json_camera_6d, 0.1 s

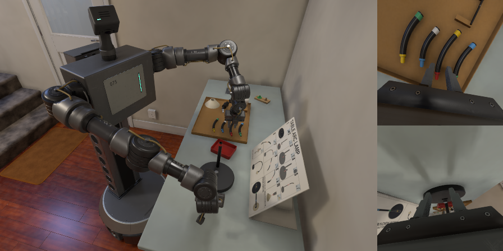R 101 303 933, 17 19 97, -97 -16 20, 44. L 265 1 1302, 0 60 80, 100 5 -4, 27. Base. Camera 863, 0 -79 -62
{"right": {"position": [0.101, 0.303, 0.933], "rotation": [-0.196, 0.969, -0.151, -0.965, -0.164, 0.205], "gripper": 0.044}, "left": {"position": [0.265, 0.001, 1.302], "rotation": [0.065, -0.801, 0.595, 0.998, 0.052, -0.039], "gripper": 0.027}, "base": [0.000, 0.000, 0.000]}

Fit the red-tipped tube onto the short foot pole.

{"right": {"position": [0.101, 0.303, 0.932], "rotation": [-0.196, 0.969, -0.151, -0.965, -0.164, 0.204], "gripper": 0.044}, "left": {"position": [0.265, 0.009, 1.306], "rotation": [0.062, -0.799, 0.597, 0.998, 0.043, -0.047], "gripper": 0.027}, "base": [0.000, 0.000, 0.000]}
